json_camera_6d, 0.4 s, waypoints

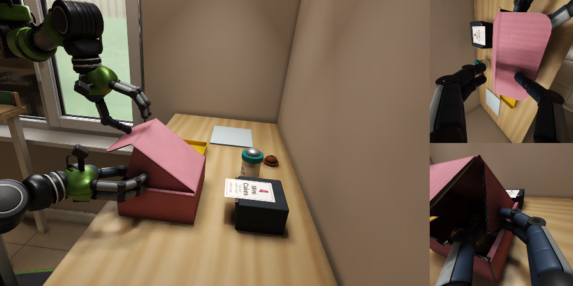R -162 82 547, 95 3 32, 28 42 -86, 0, tips 0 -12 145, 12 5 145, -12 5 143. L -193 -54 601, 64 72 26, -76 56 33, 48, tips 0 32 145, 12 -34 147, -12 -34 146. Base. Camera 418, 8 -90 -42
{"right": {"position": [-0.162, 0.082, 0.547], "rotation": [0.159, -0.905, -0.393, 0.281, 0.424, -0.861], "gripper": 0.000, "thumb": [0.000, -0.012, 0.145], "index": [0.012, 0.005, 0.145], "middle": [-0.012, 0.005, 0.143]}, "left": {"position": [-0.193, -0.054, 0.601], "rotation": [-0.094, 0.411, -0.907, -0.759, 0.560, 0.332], "gripper": 0.048, "thumb": [0.000, 0.032, 0.145], "index": [0.012, -0.034, 0.147], "middle": [-0.012, -0.034, 0.146]}, "base": [0.000, 0.000, 0.000]}

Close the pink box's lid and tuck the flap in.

{"right": {"position": [-0.162, 0.082, 0.547], "rotation": [0.159, -0.906, -0.393, 0.282, 0.423, -0.861], "gripper": 0.000, "thumb": [0.000, -0.006, 0.143], "index": [0.012, 0.000, 0.143], "middle": [-0.012, 0.003, 0.142]}, "left": {"position": [-0.170, -0.024, 0.613], "rotation": [-0.093, 0.413, -0.906, -0.830, 0.471, 0.299], "gripper": 0.046, "thumb": [0.000, 0.030, 0.145], "index": [0.012, -0.030, 0.147], "middle": [-0.012, -0.031, 0.146]}, "base": [0.000, 0.000, 0.000]}
